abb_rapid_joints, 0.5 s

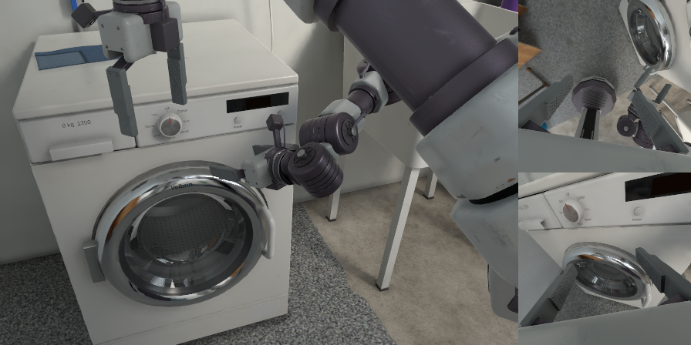R joints 66 39 -96 122 -17 -105 120, 574 -208 736, 87 -36 -34, -37 -93 3, 104. L joints 130 -9 -132 56 -74 58 149, 577 15 943, 0 0 -100, 0 -100 0, 104. Torso joints 509. Camera 188 455 1205, 38 -75 -55, -89 -45 -1
T_ROB_R: MoveAbsJ [66.1,39.3,-96.3,121.9,-17.0,-104.5,119.5], vmax, fine, tool0;
T_ROB_R: g_MoveTo 103.6;
T_ROB_L: MoveAbsJ [129.5,-9.2,-132.1,56.3,-74.1,58.4,148.5], vmax, fine, tool0;
T_ROB_L: g_MoveTo 104.0;
Set_torso [508.8];

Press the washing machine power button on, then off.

Stop;
